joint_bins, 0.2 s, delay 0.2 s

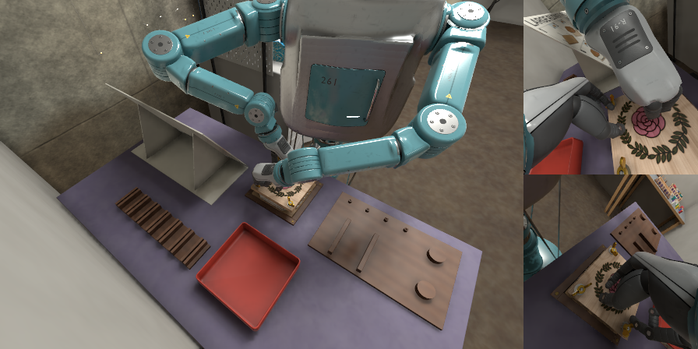R joints 92 52 -113 134 59 -51 20, 320 -144 56, -8 -22 -97, 34 91 -23, 5, tips 15 32 124, 16 60 125, 6 44 75. L joints 77 -5 -89 64 101 -58 -35, 394 -161 63, -20 3 -98, 16 99 0, 21, tips 15 -22 125, 15 -71 126, 6 -44 74. Torso joints 301. Base. Camera 830 -54 656, -61 -18 -77, -25 97 -3

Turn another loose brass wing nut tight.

128 128 128 128 128 128 128 56 128 128 128 128 128 128 128 128 128 127 108 128 105 129 128 125 58 128 128 128 128 129 128 128 128 128 129 128 128 128
